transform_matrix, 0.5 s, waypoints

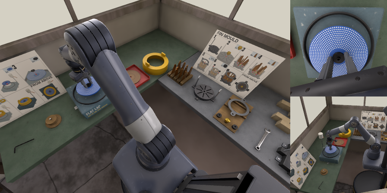R 594 47 135, 1 0 -100, -31 95 0, 30. Base. Camera -4 107 714, 43 -37 -82, -65 -76 0
matrix: -0.952 -0.307 0.005 0.594 -0.307 0.952 0.004 0.047 -0.006 0.003 -1.000 0.135; gripper: 0.030
base: 0.000 0.000 0.000

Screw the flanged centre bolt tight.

matrix: -0.952 -0.306 0.011 0.594 -0.306 0.952 -0.002 0.047 -0.009 -0.005 -1.000 0.136; gripper: 0.045
